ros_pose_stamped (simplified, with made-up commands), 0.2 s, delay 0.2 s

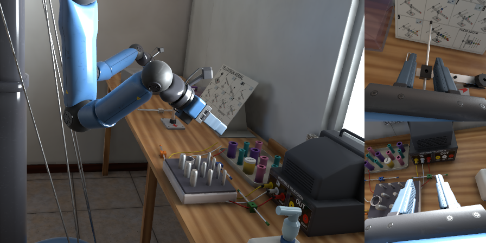R 428 -439 284, 82 7 -57, 9 -100 0, 40. L 575 475 185, 81 -1 -59, -1 -100 0, 34. Base. Camera -5 -1343 610, 33 89 -31, 94 -31 12
right_pose: {position: {x: 0.4280, y: -0.4386, z: 0.2836}, orientation: {x: -0.886, y: -0.038, z: -0.461, w: 0.021}}
right_gripper: {position: 0.0400}
left_pose: {position: {x: 0.5747, y: 0.4746, z: 0.1854}, orientation: {x: 0.890, y: -0.004, z: 0.455, w: 0.001}}
left_gripper: {position: 0.0338}
base: {forward: 0.0000, left: 0.0000, turn_left: 0.000}

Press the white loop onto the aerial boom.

right_pose: {position: {x: 0.4279, y: -0.4385, z: 0.2836}, orientation: {x: -0.886, y: -0.038, z: -0.461, w: 0.021}}
left_pose: {position: {x: 0.5503, y: 0.5217, z: 0.1544}, orientation: {x: 0.890, y: -0.004, z: 0.455, w: 0.002}}
left_gripper: {position: 0.0458}
